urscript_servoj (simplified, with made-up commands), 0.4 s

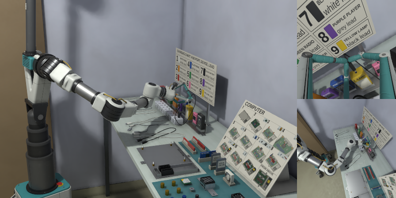R joints 46 57 -54 93 -11 -48 -121, 815 -475 152, 92 -32 -25, -35 -34 -87, 2, tips 0 -4 167, 9 6 168, -7 3 167. Torso joints 290. Base. Camera -619 -1906 796, 57 76 -31, 80 -60 1
servoj([0.8043, 1.0003, -0.9475, 1.6179, -0.1976, -0.8338, -2.1051])
rq_move(252)
set_thumb([0.000, -0.004, 0.167])
set_index([0.009, 0.006, 0.168])
set_middle([-0.007, 0.003, 0.167])
set_torso([0.290])
set_base([0.000, 0.000, 0.0000])

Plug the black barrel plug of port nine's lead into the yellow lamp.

servoj([0.8019, 0.9822, -0.9492, 1.5862, -0.2156, -0.8169, -2.0959])
rq_move(255)
set_thumb([0.000, 0.000, 0.165])
set_index([0.004, 0.002, 0.166])
set_middle([-0.004, 0.002, 0.165])
